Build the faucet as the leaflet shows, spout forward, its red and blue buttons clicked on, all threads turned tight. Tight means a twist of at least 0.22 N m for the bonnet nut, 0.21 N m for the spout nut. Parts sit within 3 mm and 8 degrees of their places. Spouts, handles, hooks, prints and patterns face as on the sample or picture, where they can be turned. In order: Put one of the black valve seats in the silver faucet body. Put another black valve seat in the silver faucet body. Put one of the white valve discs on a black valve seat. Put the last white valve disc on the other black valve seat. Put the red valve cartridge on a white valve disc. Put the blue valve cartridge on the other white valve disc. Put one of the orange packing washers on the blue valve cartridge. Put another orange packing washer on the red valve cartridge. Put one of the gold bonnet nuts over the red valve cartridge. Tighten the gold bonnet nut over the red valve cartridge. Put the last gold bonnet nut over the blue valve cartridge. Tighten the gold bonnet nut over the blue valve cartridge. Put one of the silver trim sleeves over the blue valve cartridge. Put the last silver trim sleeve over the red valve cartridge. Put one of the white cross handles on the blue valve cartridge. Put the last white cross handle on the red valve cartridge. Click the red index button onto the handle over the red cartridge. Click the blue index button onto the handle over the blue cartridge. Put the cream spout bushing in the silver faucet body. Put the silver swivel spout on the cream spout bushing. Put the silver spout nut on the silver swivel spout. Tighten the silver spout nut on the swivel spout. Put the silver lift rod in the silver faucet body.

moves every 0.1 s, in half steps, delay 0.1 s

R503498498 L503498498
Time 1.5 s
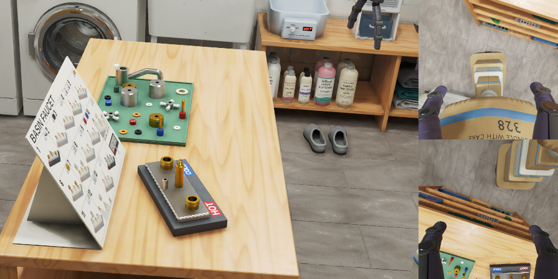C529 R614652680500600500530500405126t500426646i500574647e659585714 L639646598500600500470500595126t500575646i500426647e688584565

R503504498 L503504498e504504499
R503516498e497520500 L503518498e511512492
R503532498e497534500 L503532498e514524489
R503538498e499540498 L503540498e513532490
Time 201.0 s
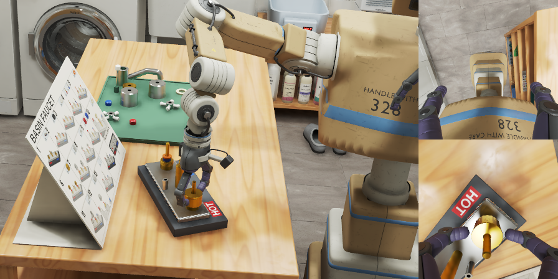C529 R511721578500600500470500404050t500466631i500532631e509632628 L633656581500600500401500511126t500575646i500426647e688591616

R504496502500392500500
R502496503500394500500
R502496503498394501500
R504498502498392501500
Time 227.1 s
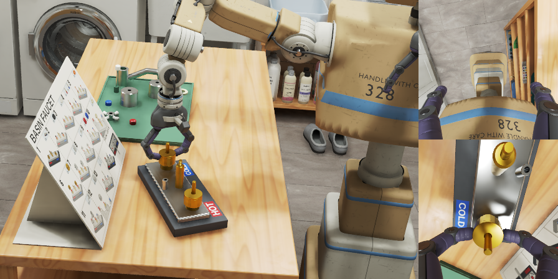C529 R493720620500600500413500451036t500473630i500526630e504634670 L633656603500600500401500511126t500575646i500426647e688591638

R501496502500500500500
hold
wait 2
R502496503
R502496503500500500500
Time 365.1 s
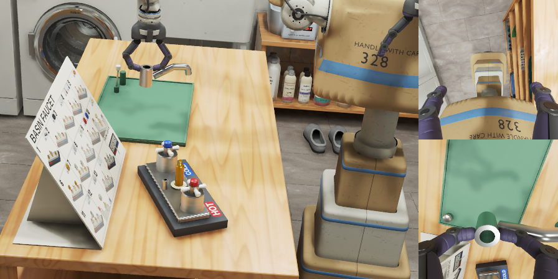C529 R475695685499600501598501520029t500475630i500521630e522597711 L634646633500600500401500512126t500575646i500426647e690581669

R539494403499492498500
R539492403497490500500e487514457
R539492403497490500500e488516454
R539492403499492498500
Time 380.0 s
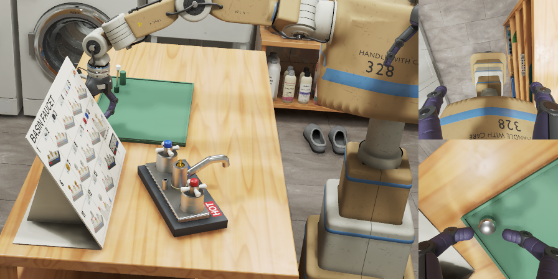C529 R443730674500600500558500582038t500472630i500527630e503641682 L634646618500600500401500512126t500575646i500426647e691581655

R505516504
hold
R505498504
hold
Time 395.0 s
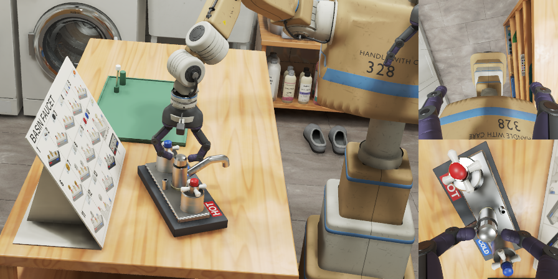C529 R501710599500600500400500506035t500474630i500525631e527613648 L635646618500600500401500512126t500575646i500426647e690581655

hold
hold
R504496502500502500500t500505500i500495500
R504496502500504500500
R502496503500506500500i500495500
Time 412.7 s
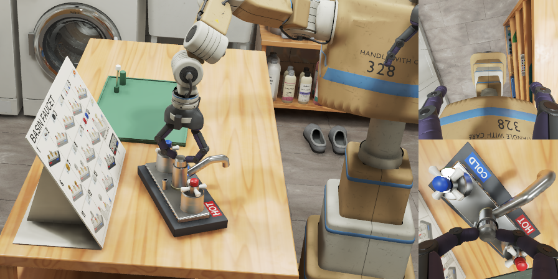C529 R502710599500600500584500447022t500479629i500518630e520624649 L635646618500600500401500512126t500575646i500426647e690581655

R497500500498610501500e502502496
R498500501500612500500
R498500501500610500500e505500494
R497500502500610500500
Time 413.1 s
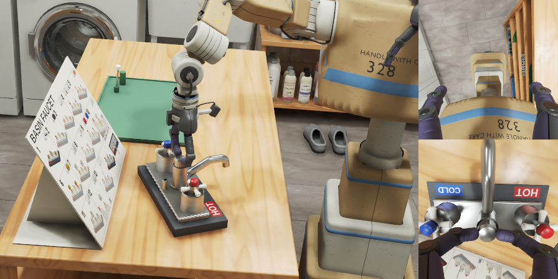C529 R502710599500600500518500402022t500479629i500518630e520624649 L635646618500600500401500512126t500575646i500426647e690581655

R498500504500610500500e502504496
R498500504500612500500e502502499
R498500504500604500500
R499500506498566501500
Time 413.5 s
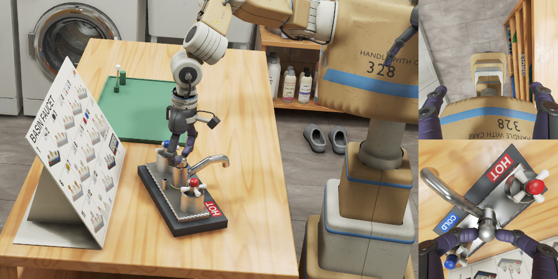C529 R502710598500600500441500419022t500479629i500517630e520624649 L635646618500600500401500512126t500575646i500426647e690581655

hold
R501500504
R501500504501500502500
hold
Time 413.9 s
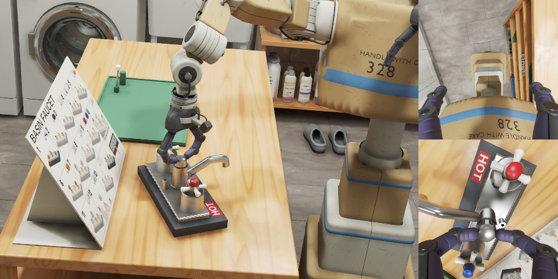C529 R502710598500600499427500432022t500479629i500517630e519625649 L635646618500600500401500512126t500575646i500426647e690581655

hold
R502496503500500500500
hold
hold
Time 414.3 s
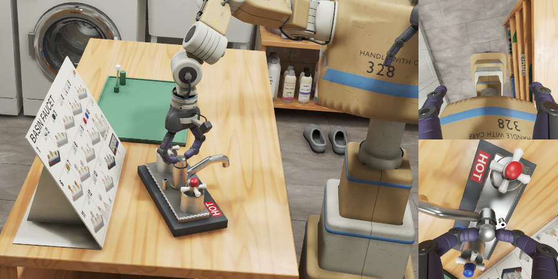C529 R502710598500600500426500433022t500479630i500517630e520624649 L634646618500600500401500512126t500575646i500426647e690581655

hold
hold
R504496502500500500500
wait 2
R502496503
R502498503500498500500t500504498i500493497
R501500504498494501500t500499500i500500501
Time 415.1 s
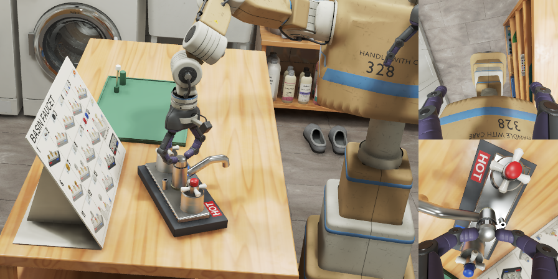C529 R502710598500600500426500433022t500479630i500517630e520624649 L635646618500600500401500512126t500575646i500426647e690581655

R501500504498492501500t500497500i500502500
R501500504500490500500t500495500i500505500
R501500504500482500500t500495500i500508500
R502498503500470500500i500508500
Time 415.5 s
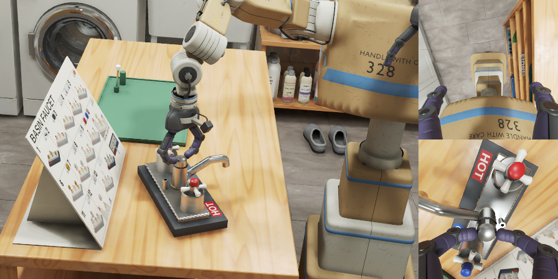C529 R501710599500600500431500428029t500475630i500520630e519624649 L634646618500600500401500512126t500575646i500426647e690581655

R504496502500438500500t500500501i500504500
R506496501500408500500
R504496502500394500500
R504496502500392500500t500501500
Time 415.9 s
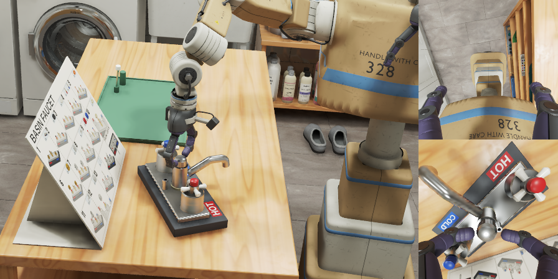C529 R502710598500600500487500401035t500474630i500525630e521622649 L635646618500600500401500512126t500575646i500426647e690581655

R504496502500390500500
R504496505500392500500
R504496505498392501500
R502496503498390501500
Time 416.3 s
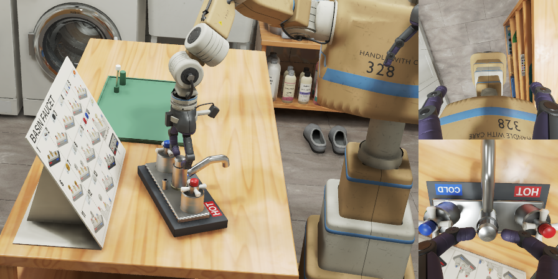C529 R502710599500600500555500416035t500474630i500525630e523618649 L635646618500600500401500512126t500575646i500426647e690581655

R504496502500388500500
R504496502501392502500
R502496503500390500500
R502496503500388500500e502502496
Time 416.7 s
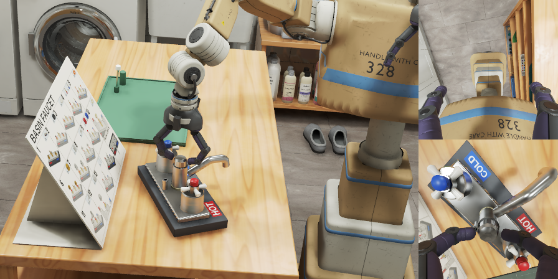C529 R502710599500600500600500494034t500474630i500525630e526614648 L635646618500600500401500512126t500575646i500426647e690581655

R502496503498390501500
R501498504498390501500e500502497
R502496503500390500500e500506497
R502496503501392502500e498508497
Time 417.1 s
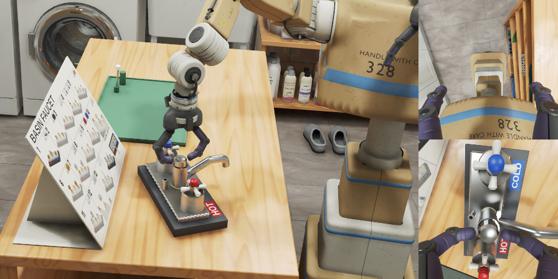C529 R502710599500600500573500569034t500474630i500525630e526614648 L635646618500600500401500512126t500575646i500426647e690581655

R502496503501390502500e499506496
R501496502500392500500e501506494
R501496502500390500500e502504496
R502496503500388500500e502502496
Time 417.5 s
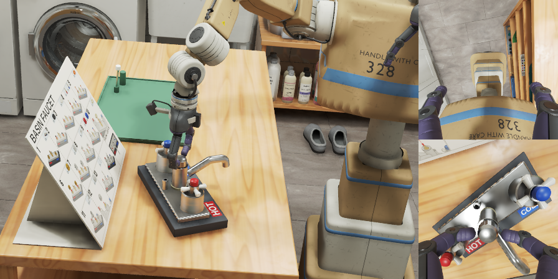C529 R502710599500600500499500600034t500474630i500525630e526615648 L635646618500600500401500512126t500575646i500426647e690581655

R502496503500390500500e502502496
R501496502500392500500e502504496
R501496502498392501500e499506496
R501496502500390500500e500506497
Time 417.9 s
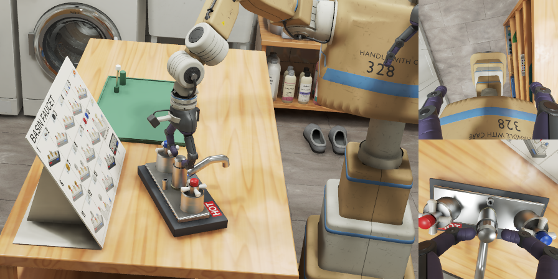C529 R501710599500600500433500575034t500474630i500525630e526614648 L635646618500600500401500512126t500575646i500426647e690581655

R503496500500390500500
R503496500500396500500e508498491
R504496502500436500500
hold
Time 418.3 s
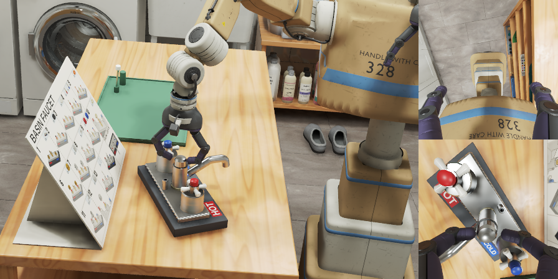C529 R502710599500600500400500506034t500474630i500525630e527614647 L635646618500600500401500512126t500575646i500426647e690581655

hold
R502496503498500501500
hold
hold
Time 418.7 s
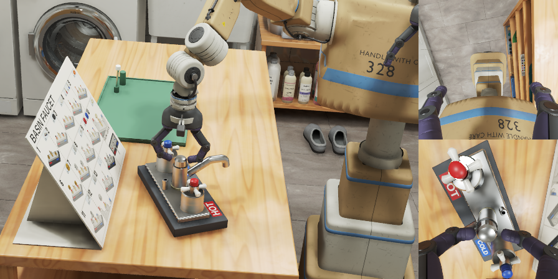C529 R501710599500600500400500504034t500474630i500525630e527613648 L634646618500600500401500512126t500575646i500426647e690581655

R502496503500502500500t500505500i500495501
R501496502500504500500
R501496502500508500500i500495500
R502498503500510500500t500498500i500494500
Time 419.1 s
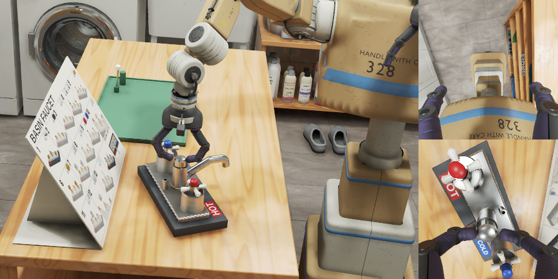C529 R502710599500600500400500507027t500477631i500521631e527613648 L635646618500600500401500512126t500575646i500426647e690581655

R501498502500518500500i500494499
R501498502500530500500t500499499i500499499
R502496503500562500500t500507497i500493496
R505496504500592500500t500513494i500486492
